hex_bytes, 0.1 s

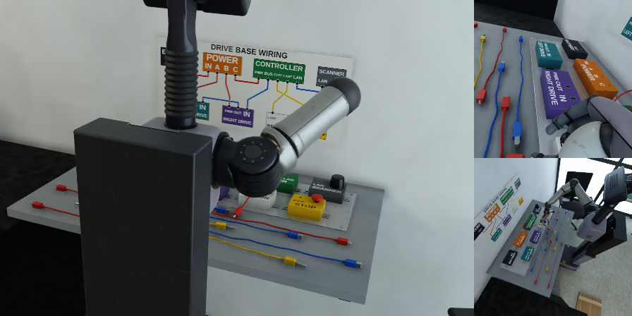R 61 642 1353, -36 86 -36, -59 9 80, 15, tips 13 20 104, 13 59 105, 5 37 62, -8 34 55. Base. Camera 735, 2 38 92, 100 -5 0

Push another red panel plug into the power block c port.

7BF80F8158617D975ED06800800800800800800800800800800800800800800800
